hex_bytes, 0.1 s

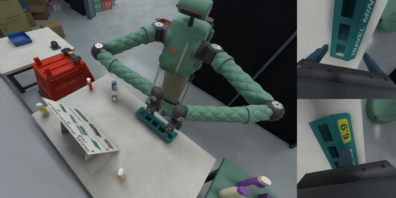R 131 827 559, 0 100 0, 66 0 75, 0. L 247 812 427, 0 100 1, 66 -1 75, 110. Base. Camera 891, 10 76 64, 99 -12 0

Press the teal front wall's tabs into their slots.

800800800800800800FFF7FF7F4887800800800000800800800
